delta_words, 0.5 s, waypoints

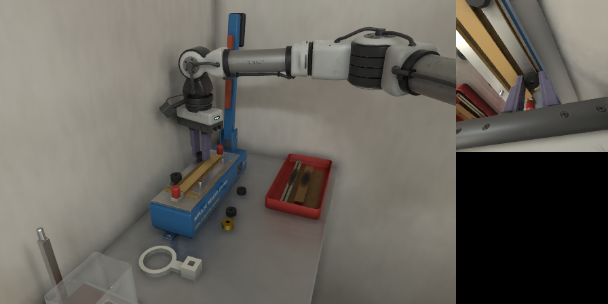R -69 333 693, 0 100 0, -78 0 62, 23. Base. Camera 428, 0 43 90, 100 0 0

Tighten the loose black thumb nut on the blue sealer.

R left 1 ccw 10 open 10 B500500500
